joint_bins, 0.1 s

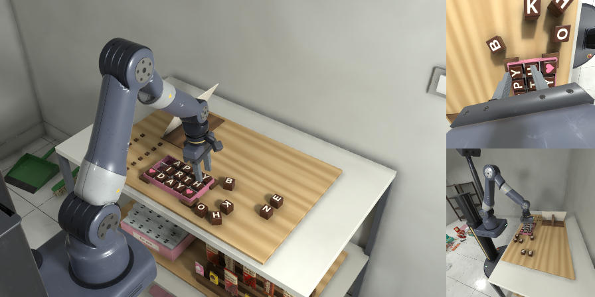R joints -2 35 98 -9 46 90, 473 -7 77, 2 -11 -99, -99 -14 -1, 43. Torso joints 520. Base. Camera -393 -717 1085, 62 46 -63, 59 -81 0

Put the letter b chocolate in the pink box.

137 134 118 136 133 107 101 128 128 128 128
